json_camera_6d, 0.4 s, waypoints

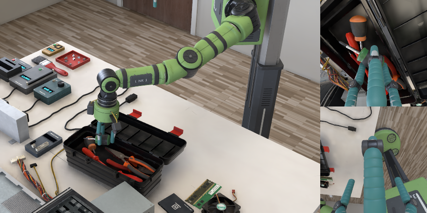R -25 -419 2007, -2 82 58, -9 -58 81, 102. L -190 110 1748, -11 84 53, 59 -38 71, 39. Camera 1960, 2 -82 -58
{"right": {"position": [-0.025, -0.419, 2.007], "rotation": [-0.996, 0.033, -0.088, -0.091, -0.576, 0.813], "gripper": 0.102}, "left": {"position": [-0.190, 0.110, 1.748], "rotation": [-0.799, -0.389, 0.458, 0.592, -0.376, 0.713], "gripper": 0.039}}

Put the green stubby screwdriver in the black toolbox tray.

{"right": {"position": [-0.025, -0.419, 2.007], "rotation": [-0.996, 0.033, -0.088, -0.091, -0.576, 0.812], "gripper": 0.102}, "left": {"position": [-0.191, 0.139, 1.769], "rotation": [-0.796, -0.392, 0.462, 0.596, -0.373, 0.711], "gripper": 0.029}}
